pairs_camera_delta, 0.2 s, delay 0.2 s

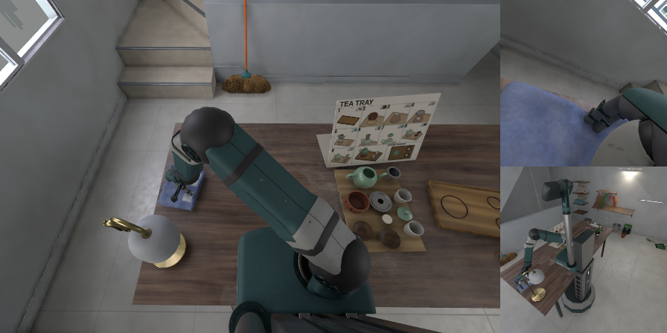R -297 83 903, 2 52 86, -80 -50 32, 96, tips 15 -12 123, 21 106 124, 3 107 125. Base. Head 0 60. Camera 848, 0 -50 -87

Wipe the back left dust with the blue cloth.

position x=+21 y=+27 z=-11 rotation rx=+0.1 ry=-0.8 rz=-0.8 thumb thumb_x=+0 thumb_y=+0 thumb_z=+0 index index_x=+1 index_y=+0 index_z=+0 middle middle_x=+1 middle_y=+0 middle_z=+1 | base forward=+0 left=+0 turn_left=+0.0
